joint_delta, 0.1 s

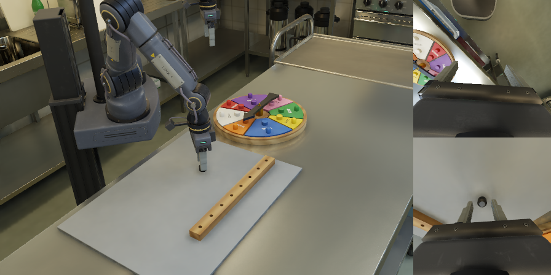R joints 66 18 21 116 -34 37 -23, 278 -470 884, 0 0 -100, -3 100 0, 43. L joints -28 19 -5 100 -18 70 30, 413 113 1078, 0 0 -100, 0 100 0, 110. Torso joints 538. Base. Camera 147 -1597 1666, 11 85 -52, 98 -17 -6

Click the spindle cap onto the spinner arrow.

R502521499502473482522500 L500499500499500502500500 T499 B500500500
